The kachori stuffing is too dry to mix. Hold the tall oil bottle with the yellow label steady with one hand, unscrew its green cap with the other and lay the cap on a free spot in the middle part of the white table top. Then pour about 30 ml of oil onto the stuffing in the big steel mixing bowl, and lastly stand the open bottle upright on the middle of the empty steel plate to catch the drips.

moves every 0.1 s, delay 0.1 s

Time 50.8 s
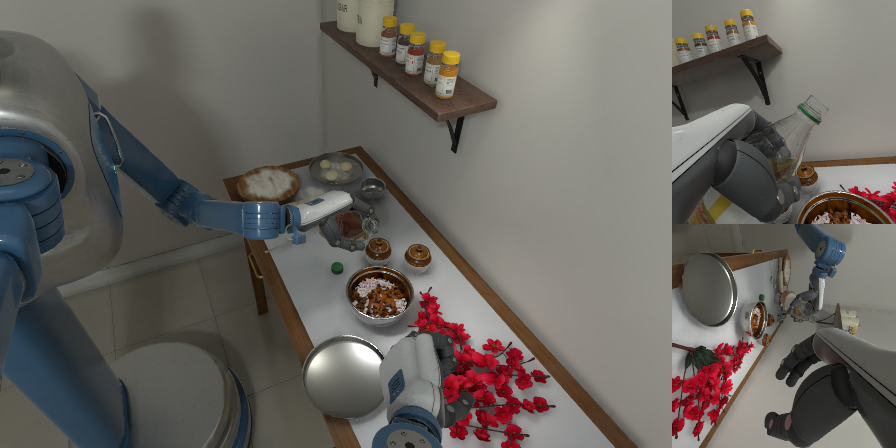C542 R548667339574557536456500590054t521529677i533604678m509604677r486557594l470555585e421593254 L519685444564576498443546432026t526456672i529403675m506415677r483403672l461388655e386701496

L496481472485506497500e508495506
L495485470486506497500e506497504
L495490467486507497500e502500497
L495495463485507497500e505498502
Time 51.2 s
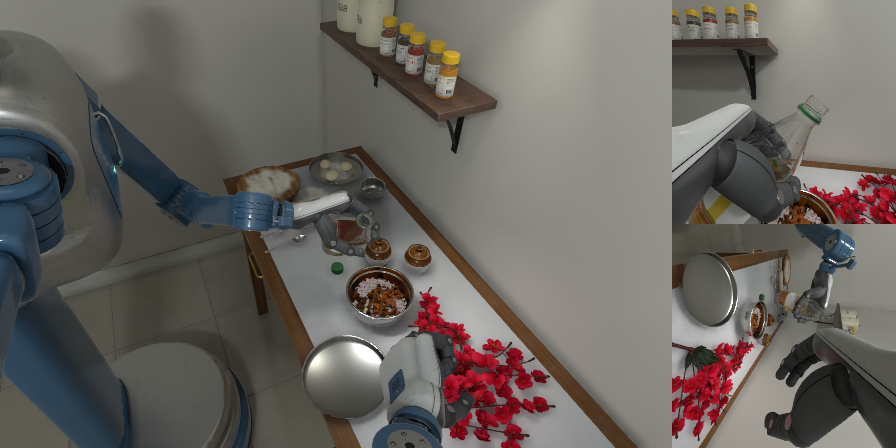C542 R548667339574557536456500590054t521529677i533604678m509604677r486557594l470555585e421593254 L518679430568569475439533428026t526456672i529403675m506415677r483403672l461387655e386700496

L495496461485507497500e504498501
L495498461485507497500e500500495
L495500460485507497500e505498500
L495500459485507497500e505498499
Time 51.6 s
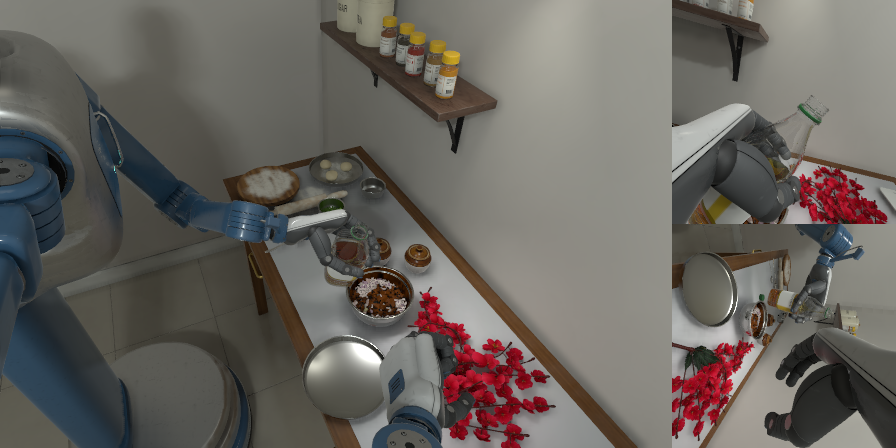C542 R548667339574557536456500590054t521529677i533604678m509604677r486557594l470555585e421593255 L516678412567556452433519428026t525456672i529403675m506415677r482403672l461387655e386701494

L496501459485507497500e507497499
L495505457486506497500e509496499
L495508456487506497500e517491503
L495512457489505498500e525485506
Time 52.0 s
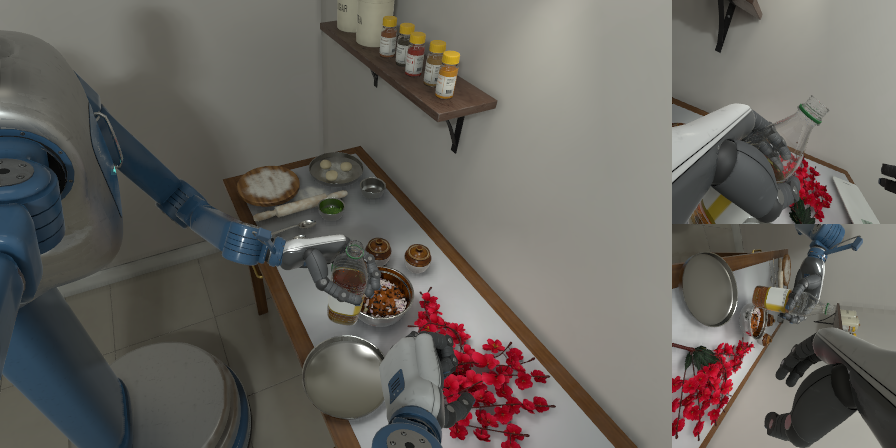C542 R548667339574557535456500590054t521529677i533604678m509604677r486557594l470555585e421593255 L515680392565539435427507432026t525456672i529403675m506415677r482403672l460387655e387700494

L496514461491504499500e531481506
L496515467494504499500e531480504
L497514473497503500500e529480502
L498510481499502501500e526482501
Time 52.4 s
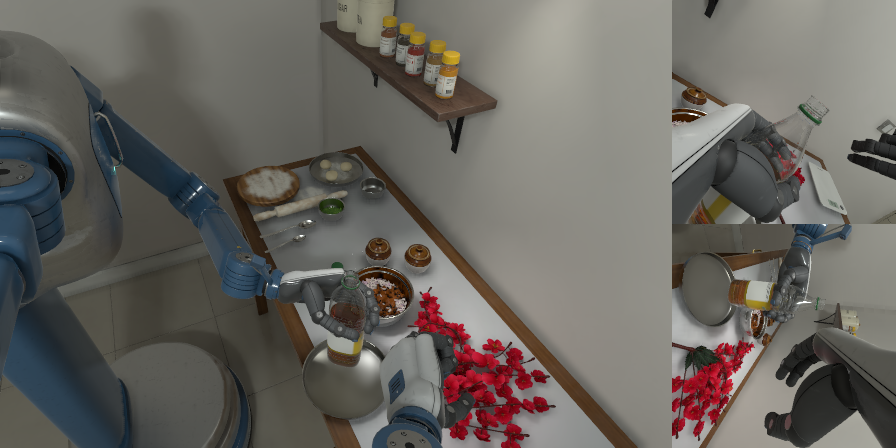C542 R548667339574557535456500590054t521529677i533604678m509604677r486557594l470555585e421593255 L514686375562527426423501436026t525456672i529403675m506415677r482403672l460387655e397694495

L497507487500501501500e517489498
L498503494e508495497
Le505496498
hold
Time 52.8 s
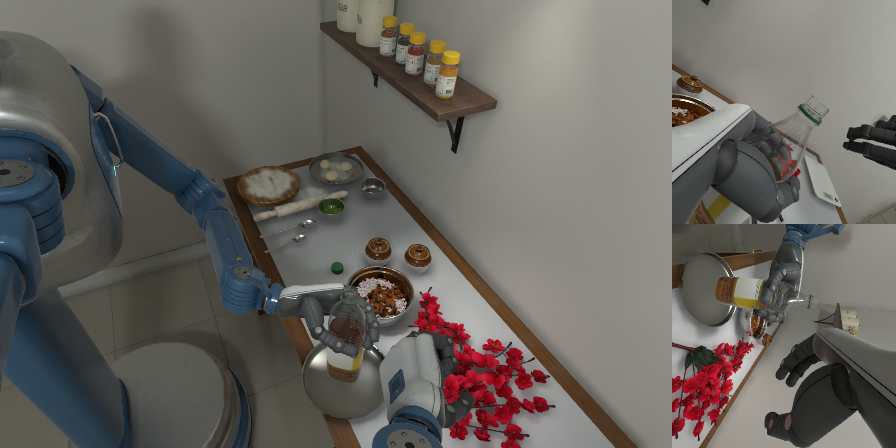C542 R548667339574557536456500590054t521529677i533604678m509604677r486557594l470555585e421593254 L513689370561526425423500437026t525456672i529403675m506415677r482403672l460387655e402691495

hold
L498504501
L498510500e499501497
L498515500e498502497
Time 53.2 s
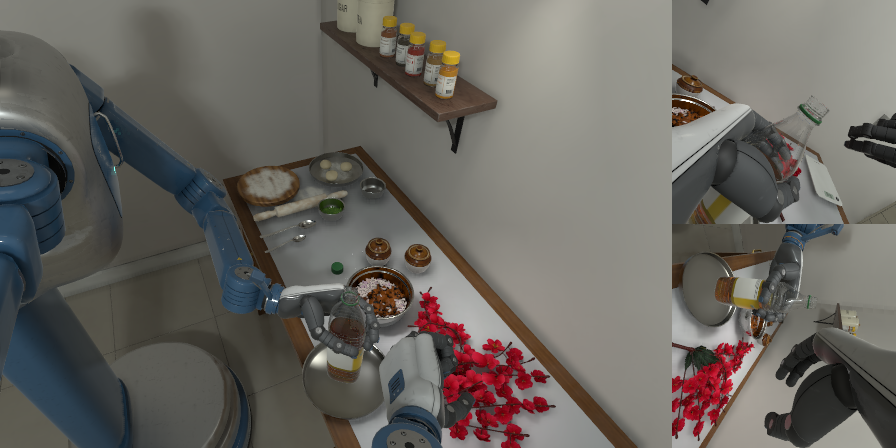C542 R548667339574557536456500590054t521529677i533604678m509604677r486557594l470555585e421593254 L513691370561527425423500437026t525456672i529403675m506415677r482403672l460387655e402691495

L498515500e498502496
L498513500e498502496
L498509501e499501497
L498506500e500500497
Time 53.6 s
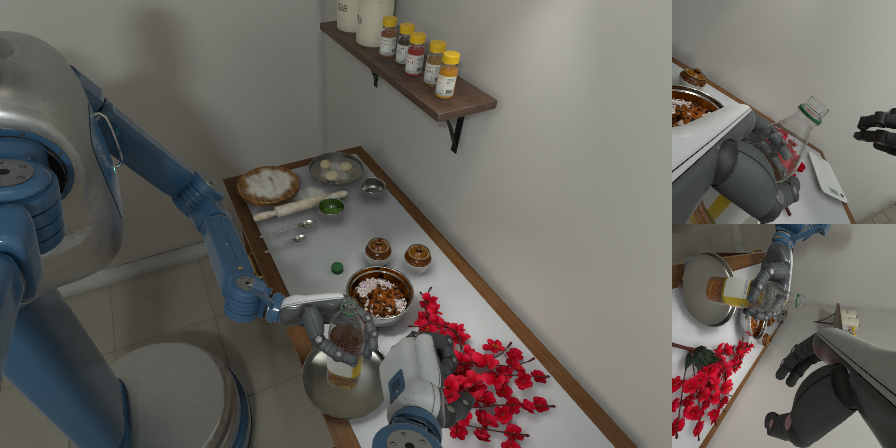C542 R548667339574557536456500590054t521529677i533604678m509604677r486557594l470555585e421593254 L513698370561526425423500437026t525456672i529403675m506415677r482403672l460387655e400692494

L499506501501500500500e501500497
Le502499498
L498499501
hold
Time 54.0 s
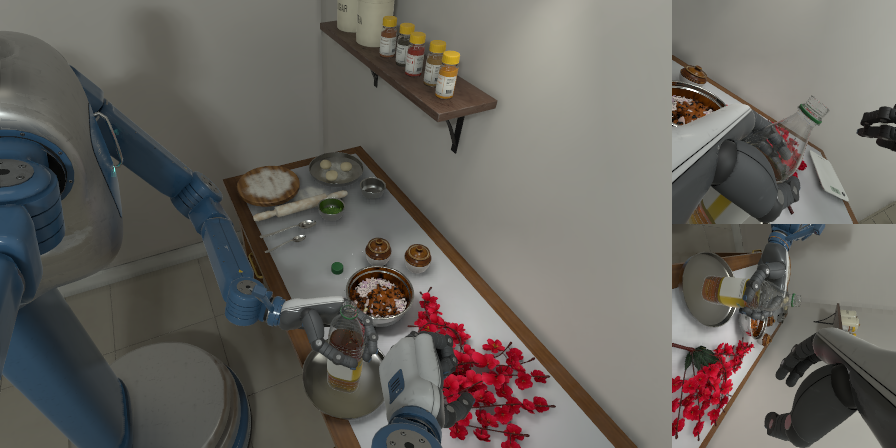C542 R548667339574557536456500590054t521529677i533604678m509604677r486557594l470555585e421593254 L513700370561526425422500437026t525456672i529403675m506415677r482403672l460387655e399693494

hold
L499500501499500500500t501468490i500515497m500511496r500505499l500504501
Lt500489497i500505499m500504499r500502500l500501500
Lt500500499i500499500m501500500r500499500l500499500
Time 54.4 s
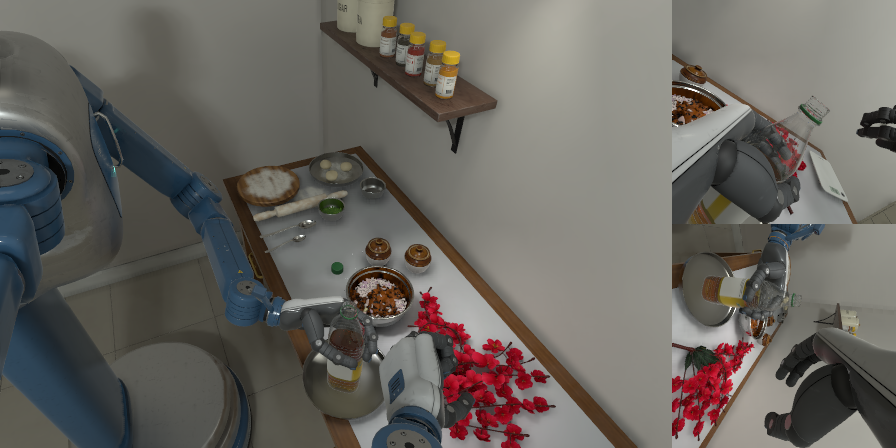C542 R548667339574557536456500590054t521529677i533604678m509604677r486557594l470555585e421593254 L513700370561525425423500437027t525457672i529403675m505414677r482403672l460387655e399693494

Lt500499500m500499500
Lt500498500r500499500l500499500
Li500499500m500500499r500499500l500499500
Lt500497499i500498500m500498499r500497500l500497500
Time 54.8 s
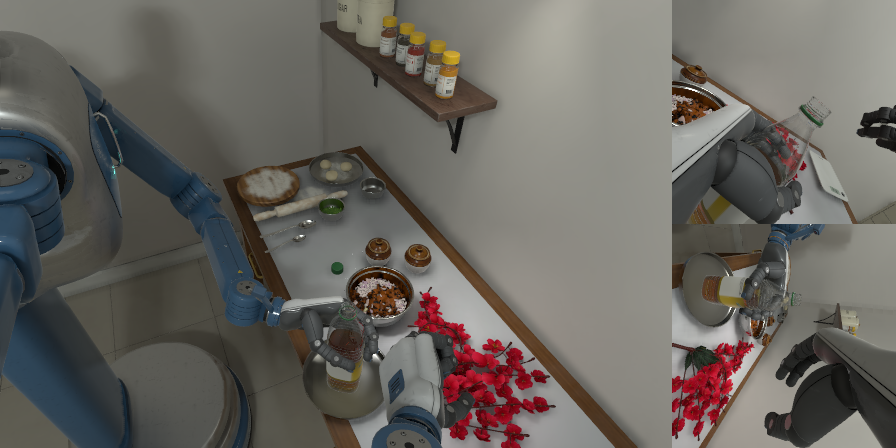C542 R548667339574557536456500590054t521529677i533604678m509604677r486557594l470555585e421593255 L513700370561526425423500437035t525463673i530401675m506412677r482401672l461385655e399693493

Lt499504501i500492501m500491500r500491500l500496500
Lt497513503i500485502m500482500r500487500l500492500
Lt496521504i500479503m500477501r500488500l501493501
Lt496524503m500481501r500490500l500492500
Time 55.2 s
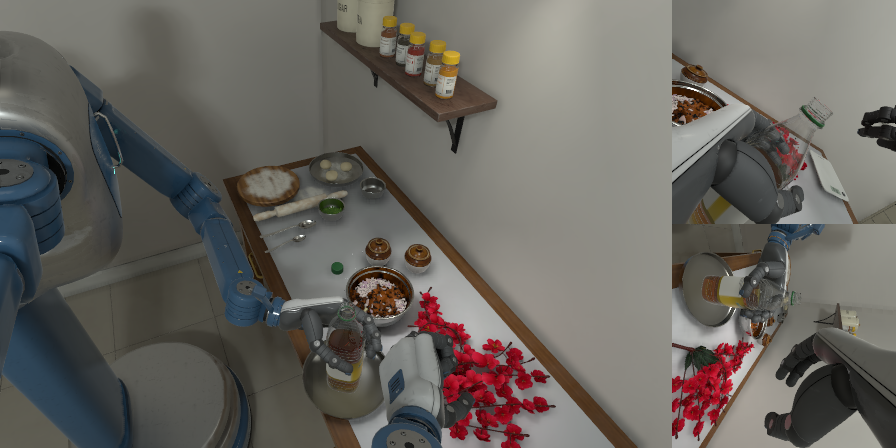C542 R548667339574557536456500590054t521529677i533604678m509604677r486557594l470555585e421593255 L513700370561526425423500437060t523473675i530387677m506397677r482389673l461377655e399693493

Lt498517501i500490501m500486501r500491500l500493498
Lt500509499i500493499m500489500r500490500l500492497
Lt501506499i500491499m500490500r500490500l499490496
Lt501507500i500490500m500490500r500490500l499490496
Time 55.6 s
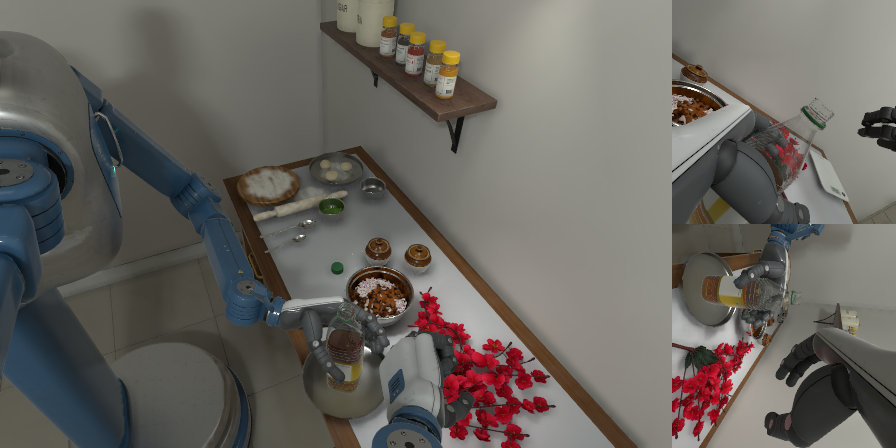C542 R548667339574557536456500590054t521529677i533604678m509604677r486557594l470555585e421593255 L513700370561526425423500437098t521494676i530371678m506377678r482377673l461368653e399693494

Lt500506500m500492500r500492500l499494497
Lt500503500l500497499
Lt500499500i500501500l500499500
Lt500499500i500502500l500502501
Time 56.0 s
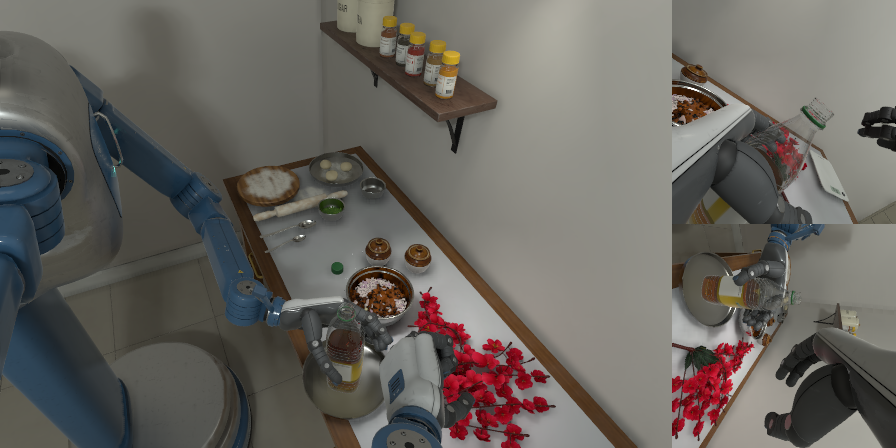C542 R548667339574557536456500590054t521529677i533604678m509604677r486557594l470555585e421593255 L513700370561526425423500437113t521500676i530363678m506368678r482367673l460359649e399693494

Li500502500l500502501
L499498500i500502500l500502501
L499497500i500503500l500502501
L498496501l500502501
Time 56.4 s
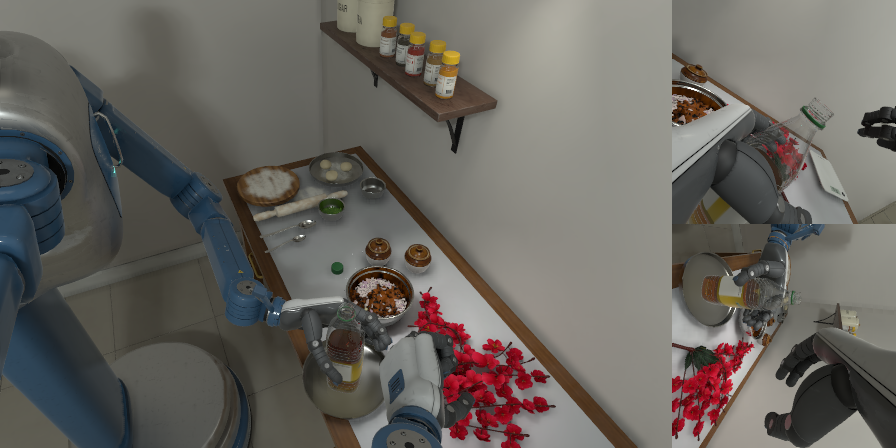C542 R548667339574557536456500590054t521529677i533604678m509604677r486557594l470555585e421593255 L513700370561526425422500437111t521499676i530366678m506368678r482367673l460362651e399693494

L494496506l500502501e502498505
L490495511l500502501
L486494516l500502501
L483493519e492502519
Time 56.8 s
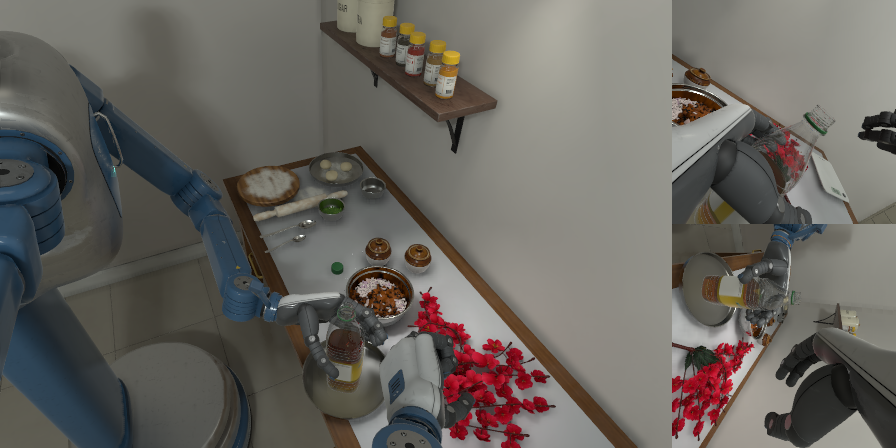C542 R548667339574557536456500590054t521529677i533604678m509604677r486557594l470555585e421593255 L511699373561526425423500437110t521499676i530367678m506368678r482367673l461365652e399693496

L482493521e492501521
L482493521e491500521
L480492523e489501523
L478490525e488500526
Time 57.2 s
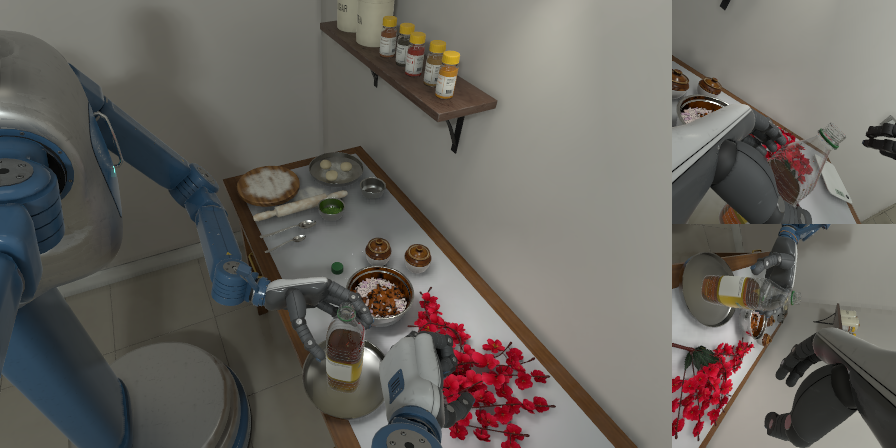C542 R548667339574557536456500590054t521529677i533604678m509604677r486557594l470555585e421593255 L503696382561526425423500437110t521499676i530367678m506368678r482367673l461366652e394694506

L475489530501500500500e486499530
L472486533501500501500e485497532
L472484532503499502500e488496529
L474482529505497504500e494495523
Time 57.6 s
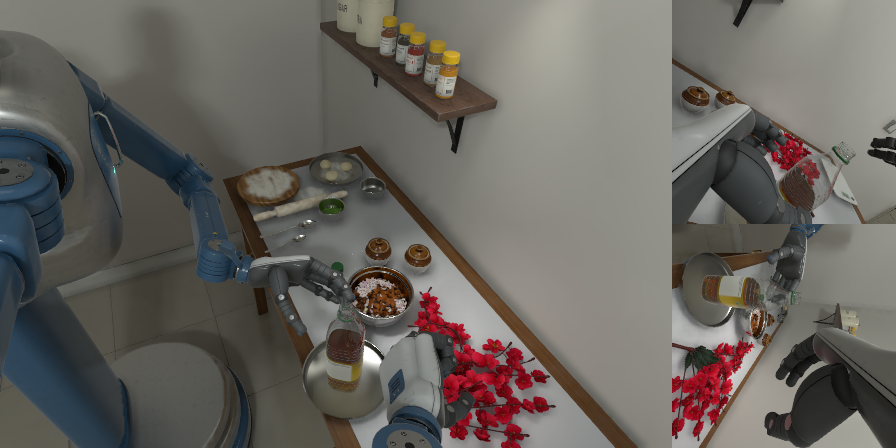C542 R548667339574557536456500590054t521529677i533604678m509604677r486557594l470555585e421593255 L493691395561528426423500436110t521499676i530367678m506368678r482367673l461366652e388694519

L478483524506497505500e498494515
L482486519505497505500e501494511
L487489514504498503500
L490492510503499502500
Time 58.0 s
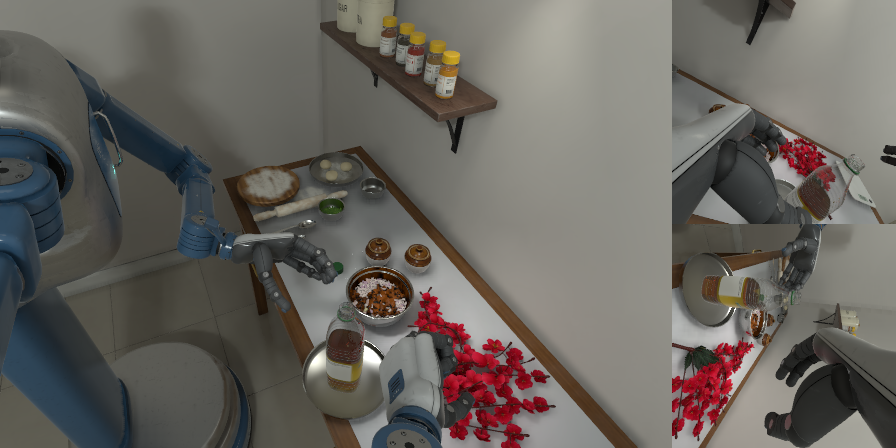C542 R548667339574557536456500590054t521529677i533604678m509604677r486557594l470555585e421593255 L484686405563538432427500432110t521499676i530367678m506368678r482367673l461366652e385692527

L494495506
L497497502501500501500
hold
hold
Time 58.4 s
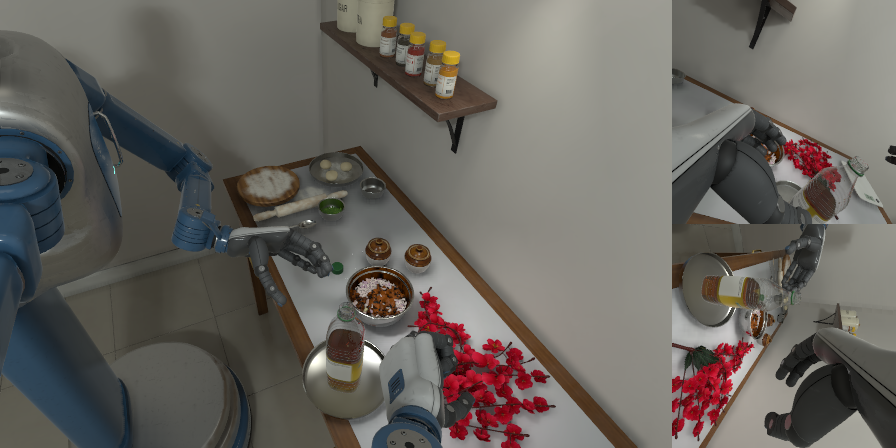C542 R548667339574557536456500590054t521529677i533604678m509604677r486557594l470555585e422593255 L482684407562541433427500432110t521499676i530367678m506368678r482367673l461366652e385691528

hold
hold
hold
L499498500
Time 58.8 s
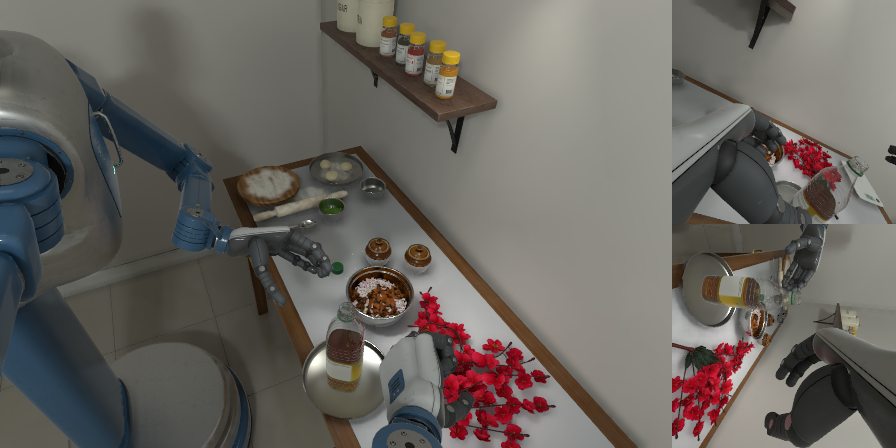C542 R548667339574557536456500590054t521529677i533604678m509604677r486557594l470555585e421593255 L482684407562541433427500432110t521499676i530367678m506368678r482367673l461366652e385691528

hold
hold
hold
hold
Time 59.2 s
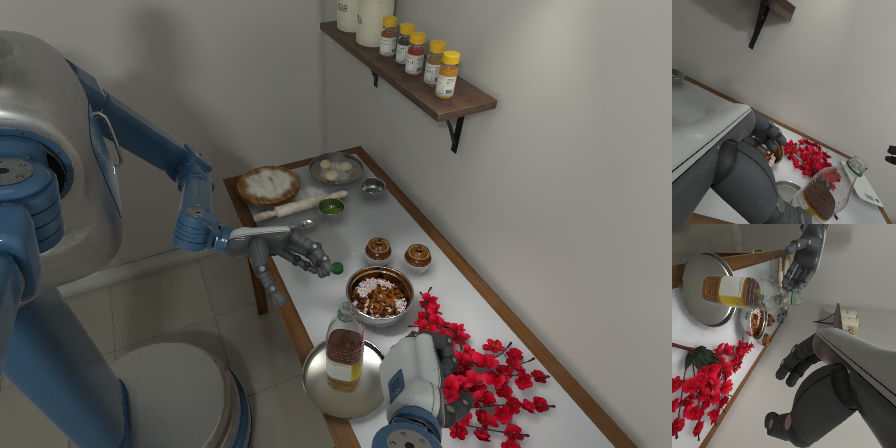C542 R548667339574557536456500590054t521529677i533604678m509604677r486557594l470555585e421593255 L483684407562541433427500432110t521499676i530367678m506368678r482367673l461366652e386691528

hold
hold
hold
hold
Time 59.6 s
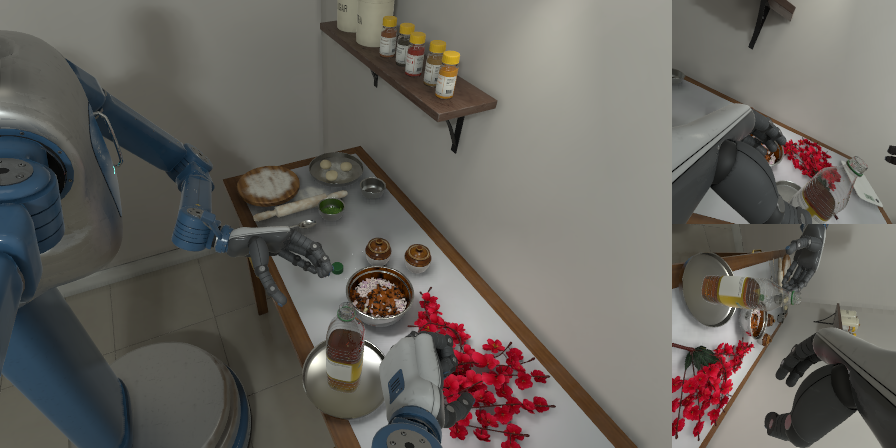C542 R548667339574557536456500590054t521529677i533604678m509604677r486557594l470555585e421593255 L483684407562541433427500432110t521499676i530367678m506368678r482367673l461366652e386691528

hold
hold
hold
hold
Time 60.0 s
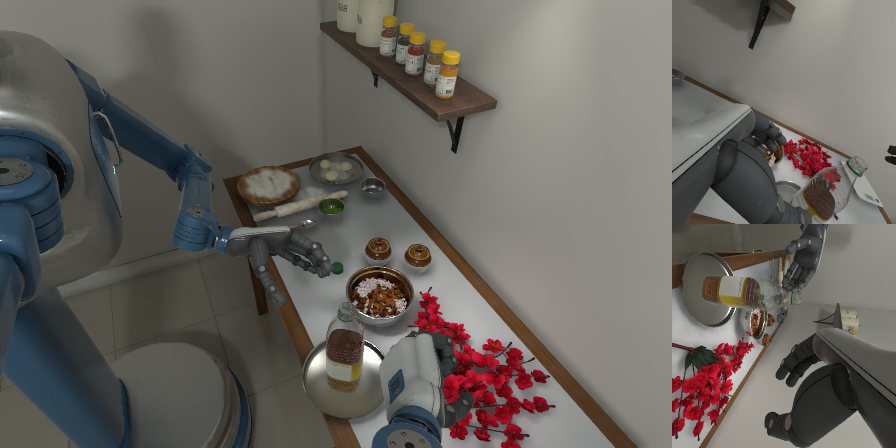C542 R548667339574557536456500590054t521529677i533604678m509604677r486557594l470555585e421593255 L483684407562541433427500432110t521499676i530367678m506368678r482367673l461366652e386691528

hold
hold
hold
hold
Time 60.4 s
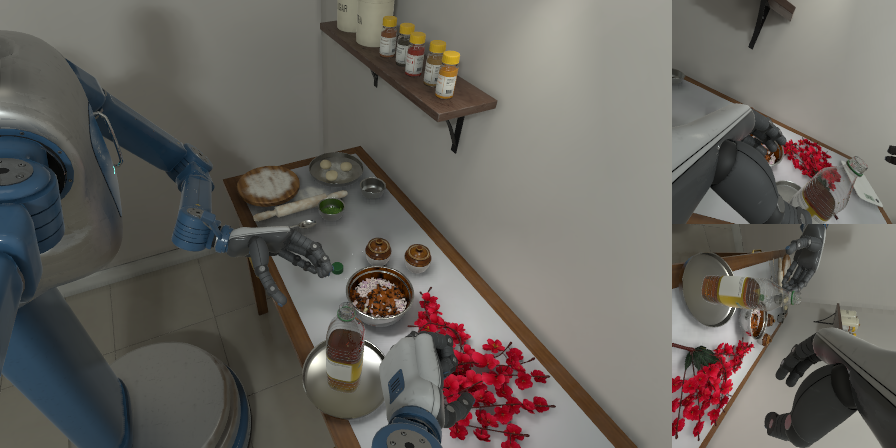C542 R548667339574557536456500590054t521529677i533604678m509604677r486557594l470555585e421593255 L483684407562541433427500432110t521499676i530367678m506368678r482367673l461366652e386691528

done
